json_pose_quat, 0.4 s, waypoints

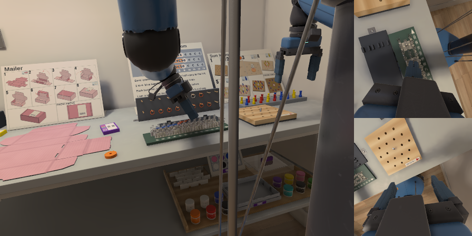R 435 -187 163, 14 0 -99, 0 -100 0, 94. L 439 146 59, -10 -47 -88, -98 20 0, 1. Base. Camera -223 172 250, 96 4 -28, 2 -100 -8
{"right": {"position": [0.435, -0.187, 0.163], "rotation": [0.001, 0.998, 0.002, 0.070], "gripper": 0.094}, "left": {"position": [0.439, 0.146, 0.059], "rotation": [0.193, 0.611, -0.752, 0.158], "gripper": 0.001}, "base": [0.000, 0.000, 0.000]}

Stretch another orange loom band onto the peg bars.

{"right": {"position": [0.435, -0.187, 0.164], "rotation": [-0.001, 0.998, 0.001, 0.065]}, "left": {"position": [0.434, 0.147, 0.059], "rotation": [0.193, 0.611, -0.752, 0.157], "gripper": 0.005}}
